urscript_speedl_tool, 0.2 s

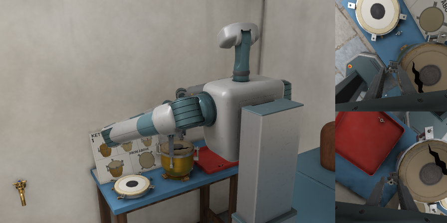R 70 743 1707, 0 100 -1, -56 0 -83, 34. L -1 744 1473, 0 100 0, -5 0 100, 34. Base. Camera 950, -1 33 95, 100 3 0

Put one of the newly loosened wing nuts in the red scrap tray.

speedl(in_tool([0.000, -0.001, -0.010, 0.00, 0.00, -0.05]), a=5) # right
rq_move(206) # right
speedl(in_tool([0.000, 0.000, -0.010, 0.00, 0.00, -0.03]), a=5) # left
rq_move(206) # left
set_base([0.000, 0.000, 0.00])
